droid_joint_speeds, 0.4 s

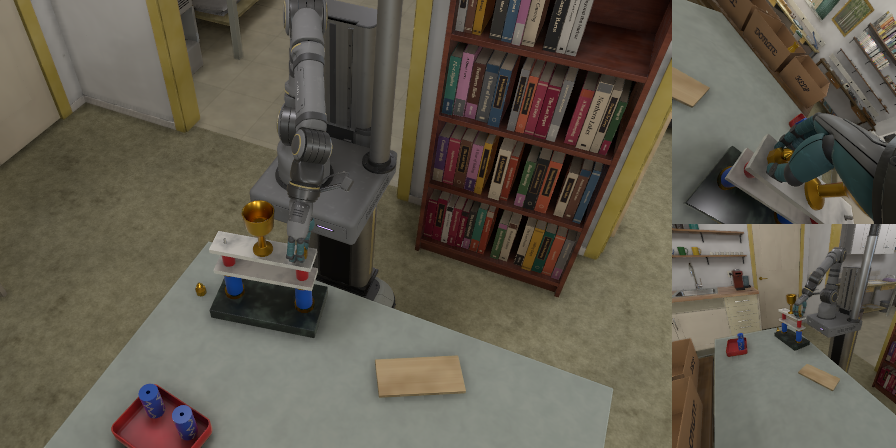R joints -13 -14 17 131 -22 30 41, 387 162 1009, -1 0 -100, 100 9 -1, 17, tips 12 24 104, 18 54 106, 3 53 106. Torso joints 530. Base. Camera 1100 560 1954, -63 -28 -73, -41 91 0

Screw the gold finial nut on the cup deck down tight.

[0.16, 0.68, 0.64, -0.62, -0.60, 1.46, 2.29, 0.98, 0.000, 0.005, -0.003, 0.000, -0.003, -0.003, 0.000, -0.002, -0.002, 0.000, 0.000, 0.000, 0.000]
